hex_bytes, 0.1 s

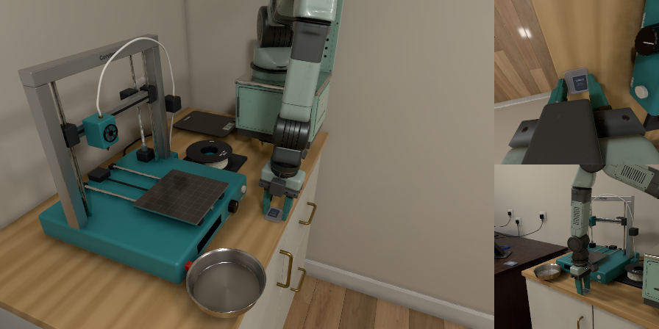R 83 542 672, -8 100 3, -92 -9 39, 40. Camera 558, 1 52 85, 100 -2 0

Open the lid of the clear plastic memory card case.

7FC8067F78687F880B971
